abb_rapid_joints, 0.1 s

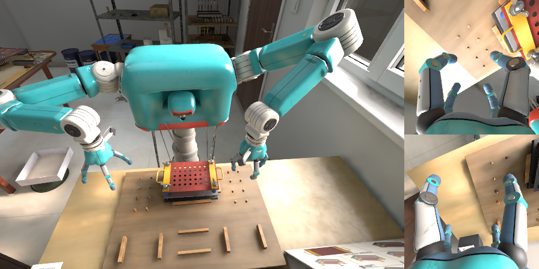R joints 65 74 -54 134 92 -92 49, 337 -268 144, -1 0 -100, 91 41 -1, 126, tips 0 -73 123, 73 0 123, 0 73 123, -73 0 123. L joints 125 60 -125 125 -70 51 -17, 376 214 145, 0 0 -100, 5 -100 0, 78, tips 0 50 123, 42 0 123, 0 -41 123, -45 0 123. Torso joints 378. Base. Camera 767 -1 671, -73 10 -67, 12 99 1
T_ROB_R: MoveAbsJ [64.7,74.0,-54.3,133.9,92.4,-92.2,49.2], vmax, fine, tool0;
T_ROB_R: g_MoveTo 126.1;
T_ROB_R: Set_thumb [0.0,-72.5,122.8];
T_ROB_R: Set_index [73.2,0.0,123.2];
T_ROB_R: Set_middle [0.0,73.1,123.3];
T_ROB_R: Set_ring [-72.9,0.0,123.0];
T_ROB_L: MoveAbsJ [124.8,59.8,-125.0,124.5,-70.4,51.4,-17.3], vmax, fine, tool0;
T_ROB_L: g_MoveTo 77.9;
T_ROB_L: Set_thumb [0.0,50.0,123.2];
T_ROB_L: Set_index [42.2,0.0,123.4];
T_ROB_L: Set_middle [0.0,-41.3,123.3];
T_ROB_L: Set_ring [-44.9,0.0,123.2];
Set_torso [377.6];
Set_base [0.0,0.0,0.0];

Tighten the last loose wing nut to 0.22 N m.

T_ROB_R: Set_thumb [0.0,-73.1,122.7];
T_ROB_R: Set_index [73.9,0.0,122.8];
T_ROB_R: Set_middle [0.0,73.7,122.6];
T_ROB_R: Set_ring [-73.4,0.0,122.9];
T_ROB_L: MoveAbsJ [127.1,54.9,-126.4,122.5,-66.7,48.9,6.5], vmax, fine, tool0;
T_ROB_L: g_MoveTo 59.6;
T_ROB_L: Set_thumb [0.0,41.0,123.2];
T_ROB_L: Set_index [30.2,0.0,123.4];
T_ROB_L: Set_middle [0.0,-29.4,123.3];
T_ROB_L: Set_ring [-32.8,0.0,123.2];
Set_base [0.1,0.0,0.0];
